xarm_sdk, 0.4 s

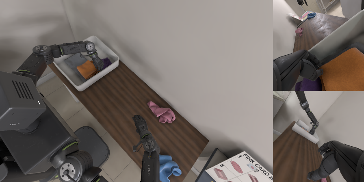R 403 -233 990, 16 34 -93, 40 84 37, 64, tips 13 1 104, 17 78 105, 4 78 105, -10 78 102, -23 78 90. L 529 317 857, -6 11 -99, -11 99 12, 3, tips 13 -34 102, 18 -50 105, 3 -51 105, -11 -49 102, -23 -51 92. Base. Camera 188 -304 1828, 40 24 -89, 70 -70 13
right.set_servo_cartesian([403.4, -233.0, 990.4, 158.1, -0.2, 154.3])
right.set_gripper_position(678)
right.move_thumb(12.8, 1.1, 104.5)
right.move_index(17.2, 77.9, 104.9)
right.move_middle(3.6, 78.1, 105.2)
right.move_ring(-10.2, 78.3, 102.2)
right.move_little(-22.8, 78.4, 90.4)
left.set_servo_cartesian([529.0, 317.0, 856.8, 173.2, -2.9, -173.2])
left.set_gripper_position(35)
left.move_thumb(13.2, -34.3, 102.3)
left.move_index(17.7, -49.8, 104.5)
left.move_middle(3.0, -50.6, 104.8)
left.move_ring(-10.5, -49.2, 102.2)
left.move_little(-23.4, -50.7, 92.0)
base.move(0.0, 0.0, 0.0)

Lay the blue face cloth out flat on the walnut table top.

right.set_servo_cartesian([403.6, -233.1, 990.3, 158.1, -0.2, 154.3])
right.set_gripper_position(681)
right.move_thumb(12.8, 0.8, 104.4)
right.move_middle(3.5, 77.7, 105.4)
right.move_ring(-10.3, 78.8, 102.3)
right.move_little(-22.8, 78.8, 90.5)
left.set_servo_cartesian([529.3, 315.5, 868.7, 177.0, -3.1, -173.4])
left.set_gripper_position(206)
left.move_thumb(12.7, -23.5, 105.0)
left.move_index(17.7, -55.4, 105.3)
left.move_middle(3.0, -55.1, 105.7)
left.move_ring(-10.5, -56.3, 102.2)
left.move_little(-23.4, -58.2, 92.0)
base.move(0.0, -0.1, 0.0)
